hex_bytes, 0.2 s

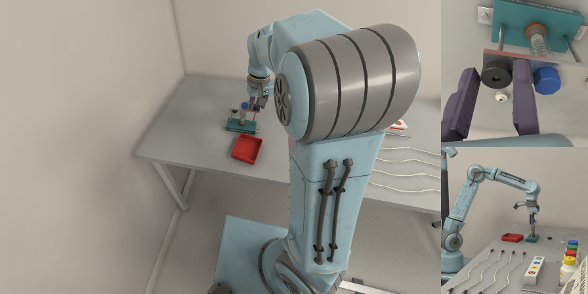R 117 366 467, 0 100 0, -98 0 -19, 33. Camera 489, 0 79 61, 100 0 0

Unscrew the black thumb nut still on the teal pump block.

7A87EE8007FD7F8D4A881
